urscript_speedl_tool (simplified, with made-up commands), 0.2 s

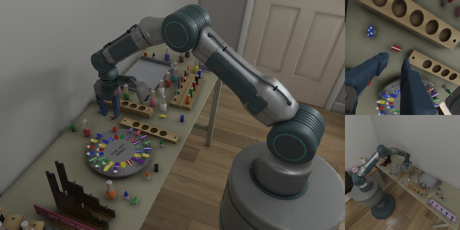R -189 818 962, 8 100 -2, 97 -8 -21, 34. Base. Camera 1672, 3 64 76, 100 -5 0

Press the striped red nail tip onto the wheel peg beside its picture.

speedl(in_tool([0.089, -0.024, 0.051, -0.06, -0.08, 0.39]), a=5)
rq_move(158)
set_base([0.000, 0.000, 0.00])
